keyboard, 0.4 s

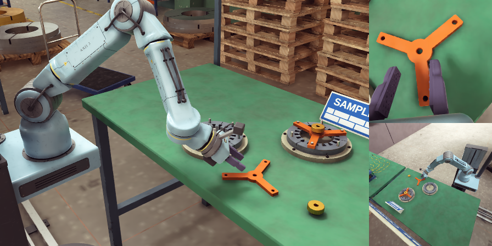R 136 580 871, 77 63 -4, -5 0 -100, 42. Base. Camera 636, -1 46 89, 100 2 0

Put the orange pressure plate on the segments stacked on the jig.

> d8 f26 w7
